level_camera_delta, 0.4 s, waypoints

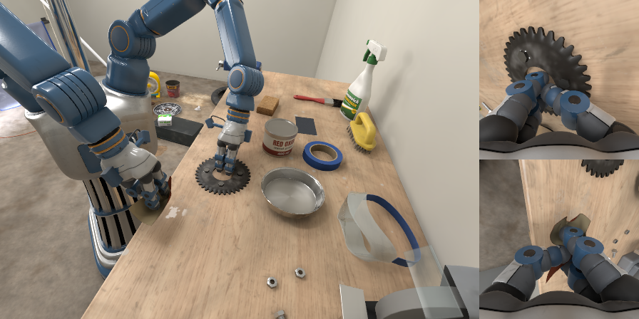R -154 376 320, 42 91 -8, 88 -42 -20, 0, tips 0 2 104, 19 9 120, -19 9 120. L -2 432 494, -15 91 -38, 34 41 84, 0, tips 0 -11 105, 11 -23 124, -16 -23 124. Camera 447, 5 65 76, 100 -7 0

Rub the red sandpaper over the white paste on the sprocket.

R500500500t500503497i499496498m506493496 L470502503501500500501t500500501i501503500m500499500
